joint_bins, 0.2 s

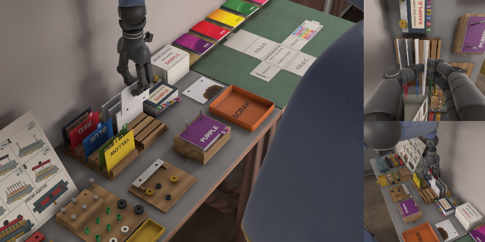R joints 94 16 -110 84 -70 7 -37, 832 5 991, -1 4 -100, -97 -26 0, 0, tips 0 -10 176, 15 11 178, -15 10 178. Torso joints 846. Base. Camera -296 657 2028, 59 -44 -67, -59 -81 0

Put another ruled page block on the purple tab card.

125 147 140 141 135 135 155 0 128 128 128 128 128 128 128 128 128 124 128 128 128
